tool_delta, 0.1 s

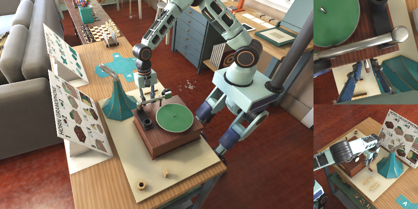R -33 701 679, 9 98 -18, -90 1 -44, 31. Base. Camera 794, 1 72 69, 100 -1 0

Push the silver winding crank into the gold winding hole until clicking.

R494504485502499500500 B500500500
